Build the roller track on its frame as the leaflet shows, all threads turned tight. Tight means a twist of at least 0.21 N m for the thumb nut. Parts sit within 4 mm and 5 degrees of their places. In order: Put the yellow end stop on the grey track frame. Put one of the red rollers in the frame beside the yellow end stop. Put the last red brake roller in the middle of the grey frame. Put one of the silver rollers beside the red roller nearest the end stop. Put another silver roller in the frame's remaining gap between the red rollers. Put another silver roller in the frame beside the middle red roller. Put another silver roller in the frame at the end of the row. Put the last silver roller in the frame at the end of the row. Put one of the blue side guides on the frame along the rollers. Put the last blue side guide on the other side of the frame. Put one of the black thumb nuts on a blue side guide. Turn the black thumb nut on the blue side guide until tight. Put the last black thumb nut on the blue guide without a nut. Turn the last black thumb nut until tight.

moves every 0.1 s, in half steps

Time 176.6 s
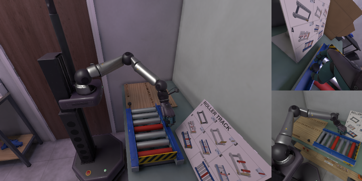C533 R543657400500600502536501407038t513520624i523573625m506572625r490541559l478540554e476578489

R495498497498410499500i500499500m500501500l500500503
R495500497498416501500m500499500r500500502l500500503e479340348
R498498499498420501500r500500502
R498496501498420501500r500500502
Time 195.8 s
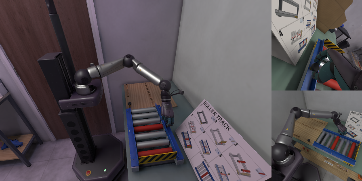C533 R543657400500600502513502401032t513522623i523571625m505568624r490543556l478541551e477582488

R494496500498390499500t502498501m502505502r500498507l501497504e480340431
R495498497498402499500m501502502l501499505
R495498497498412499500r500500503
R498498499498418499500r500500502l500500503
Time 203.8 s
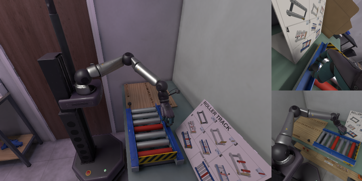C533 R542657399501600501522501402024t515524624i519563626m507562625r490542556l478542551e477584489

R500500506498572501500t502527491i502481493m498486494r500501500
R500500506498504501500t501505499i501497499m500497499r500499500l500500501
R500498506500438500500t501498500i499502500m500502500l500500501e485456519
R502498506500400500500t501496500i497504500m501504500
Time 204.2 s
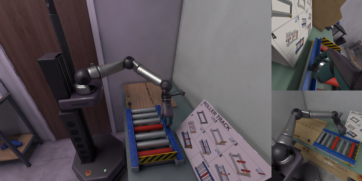C533 R542657399500600500494500400026t515523624i521564626m507563626r490542556l478542551e478587489

R501496504498390501500t500493500i498508500m501508500r500500502l501499501
R499498502498396501500t500496500i501508499m500509499r500498503l500500503
R496498499498406499500t500500501i503505499m500506499r500499506l501498504
R496498499498414499500t500503500i502501499m499502500r500500504l500500503
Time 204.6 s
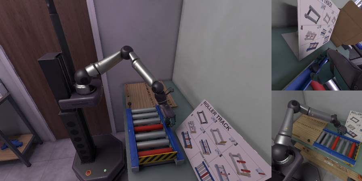C533 R543658400500600501551501414041t515517624i520574626m507573625r490540559l478541554e475564480

R498496499498418499500t500503500i503499499m499499500r500500503l501498503
R500494500499422498500i502499500r500500502l501499503e454378280
R501492502499424498500m500499500r500500502l501499503
R501492502499424498500r500500502
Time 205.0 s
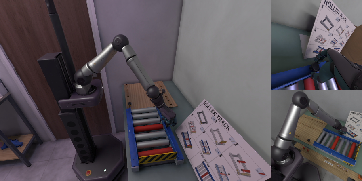C533 R542658400499600501587501450038t515521624i523573625m506573625r490540564l479539558e469542447

R502492501499412498500r500500502e444480312
R504494501499396498500t500502500i500498500m500498500
R504496501501382498500t500504500i500495500m500496500
R502498501501374498500t500504500i500495500m500496500
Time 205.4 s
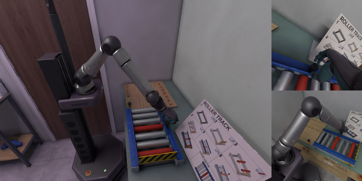C533 R543657400500600499600500502034t515522624i523571625m506571625r490540566l479539559e461540420

R496502501502398499500t500499500i500495500m500496500
R494502500502436501500i500495500m500496500
Ri500495500m500496500
R494504502502490501500i500497500m500496500
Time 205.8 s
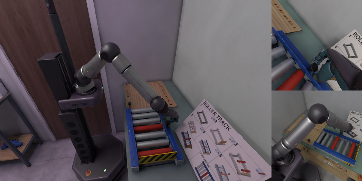C533 R543657400500600500589500545029t515521624i524566626m506565625r490540566l479539559e461545411

Ri500500499m500496500
Rt500503500i500497499m500499500
Rt501520495i499488496m500492496r500500499l500500499
Rt503535487i497480493m499484492r500500497l500500497
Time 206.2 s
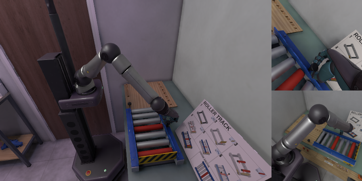C533 R543657400500600500589500547027t515523624i524565625m506564625r490540566l479539559e461546411

R496500501500508500500t505542482i496476491m499480490l501500497
R496500501500536500500t505540482r500500497
R496500501500566500500t505540482i496476491m499480490r500500497l501501498
R496500501500588500500l500500498
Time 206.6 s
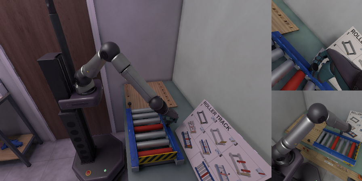C533 R543657400500600501593500537023t515526624i524564625m507563625r490540562l479539556e460544412

R496500501500596500500r500500497l500500498
R496500501499598502500i498475490l500500498
R494502502499596502500r500501497l500501498
R494502502498590501500
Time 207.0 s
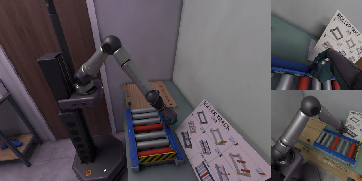C533 R543657400500600501597501478023t514526624i525564625m505563624r490540558l479540553e463539427

R494502502498584499500e558538710
R496502501498580501500i495477490r500501499l500501499e558576729
R497502503498578501500
R499500502498578501500
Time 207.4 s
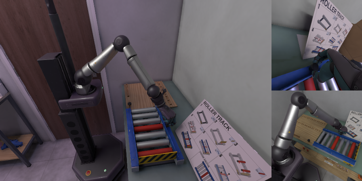C533 R542657400500600501577501436022t512526624i526563625m506563624r490541557l478541552e472548460

R499498504498582501500t509540482r499501499l500501499
R499498504498590501500
R499498504498596501500
R499498504498600501500t512540481i493477490r500501499e514656556
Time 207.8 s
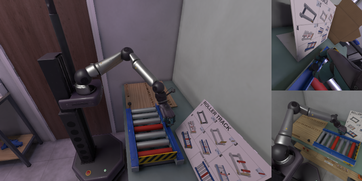C533 R542657400501600501537501407022t509526623i527562625m506563625r490542556l478542551e476574487

R499498504498586501500
R497498503499566502500t515540481r500501500
R497498503499548502500
R499498502499538502500
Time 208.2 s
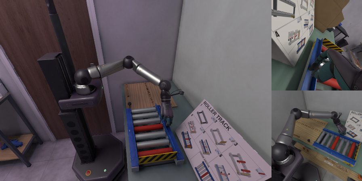C533 R542657400501600500496500400023t515526624i517565625m504562625r490543556l478542551e478589489

R501498504501534502500t508540482m501481491
R501498504501532502500t506535485i503475490m501484492
R501498504500514500500t503516496i501490497m500493497
R503498503500490500500t501499500i498501500m499500500e496502507
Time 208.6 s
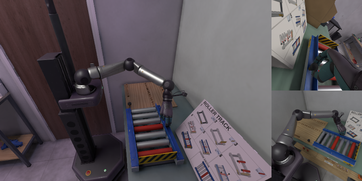C533 R542657400500600499480500402024t515525624i522565626m506563625r490543556l478542551e479592486

R503498503500470500500t501497500i496503500m499502500
R501500502501460502500t502495500i498504500m499504500
R501500502501456502500t501494500i500506499m500507499r500498503l501498502
R498500501501454502500t500497500i502506499m501508499r500497504l500499502
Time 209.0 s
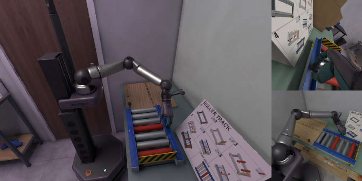C533 R542657400501600500495500400032t516521624i518570626m504567625r490543556l478542551e478589489

R498498499500438500500t499500501i504503500r500498506l500499504
R497496497500418500500i504499500m501502500l500499503e487402485
R497496497500404500500i503498500m501499501l501498504
R495498497500406500500t500501500r500500502l501499503
